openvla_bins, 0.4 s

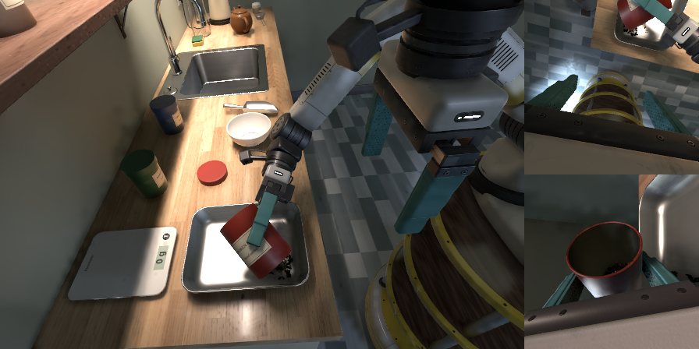R -19 130 496, -33 86 -39, -14 37 92, 85. L 153 7 312, 9 68 73, -3 -73 68, 110. Camera 1487, -9 -68 -73

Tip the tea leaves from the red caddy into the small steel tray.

128 130 127 125 133 126 174 128 128 128 128 128 128 255
